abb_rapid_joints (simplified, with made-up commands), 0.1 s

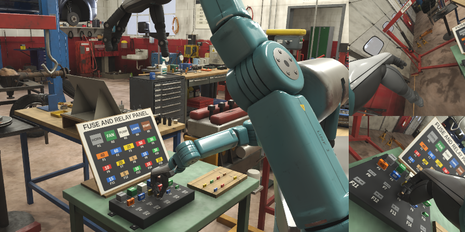R joints 73 76 -79 114 38 -69 80, 505 -424 60, 7 -3 -100, 86 -50 8, 0, tips 15 39 124, 24 54 125, 7 54 125. L joints 155 -20 -63 11 71 -108 32, 453 -18 609, 10 0 -100, -100 0 -10, 96, tips 15 12 123, 21 -106 124, 4 -106 125. Torso joints 295. Base. Camera 245 642 639, 19 -95 -25, -98 -20 2
T_ROB_R: MoveAbsJ [72.8,75.8,-78.6,113.8,38.2,-68.6,79.7], v10, fine, tool0;
T_ROB_R: g_MoveTo 0.0;
T_ROB_R: Set_thumb [14.6,39.1,124.0];
T_ROB_R: Set_index [23.9,53.8,124.7];
T_ROB_R: Set_middle [7.3,53.5,125.2];
T_ROB_L: MoveAbsJ [155.3,-20.1,-63.0,11.2,71.0,-108.0,31.6], v10, fine, tool0;
T_ROB_L: g_MoveTo 96.0;
T_ROB_L: Set_thumb [15.2,12.0,123.1];
T_ROB_L: Set_index [21.2,-105.7,124.2];
T_ROB_L: Set_middle [4.1,-106.2,125.3];
Set_torso [294.7];
Set_base [0.0,0.0,0.0];

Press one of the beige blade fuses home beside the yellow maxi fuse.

T_ROB_R: MoveAbsJ [71.6,75.2,-79.3,113.0,37.1,-67.5,80.4], v80, fine, tool0;
T_ROB_R: Set_thumb [16.5,58.8,116.0];
T_ROB_R: Set_index [22.3,46.2,122.0];
T_ROB_R: Set_middle [5.8,42.8,119.5];
T_ROB_L: MoveAbsJ [155.2,-20.1,-63.0,11.3,71.0,-107.8,31.7], v10, fine, tool0;
